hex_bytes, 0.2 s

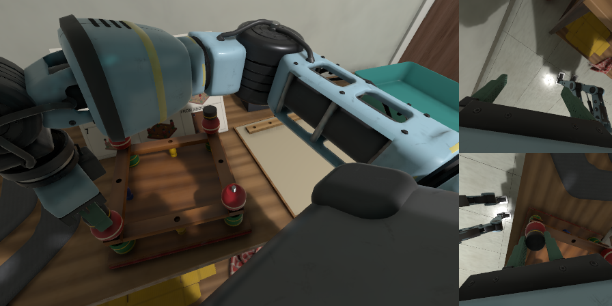R -214 312 158, -1 100 0, -75 -1 67, 34. L -536 312 -287, 0 100 0, 78 0 63, 110. Base. Head -39 47. Camera 468, 0 73 68, 100 0 0

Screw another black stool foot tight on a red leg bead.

7FF80180080E80DD43C60800800800800800800000800800800800800
